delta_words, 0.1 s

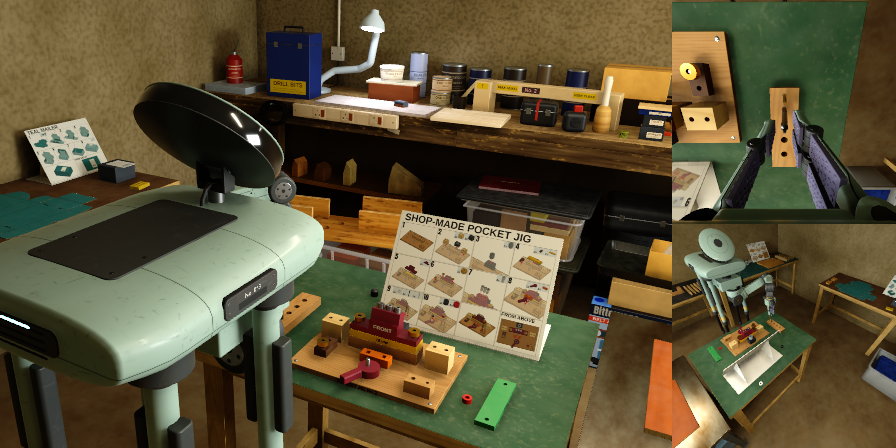R -126 712 1433, 0 100 0, -88 0 47, 22. Base. Camera 1691, 1 36 93, 100 -2 0

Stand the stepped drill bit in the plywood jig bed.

R down 22 tipaway 0 B500500500
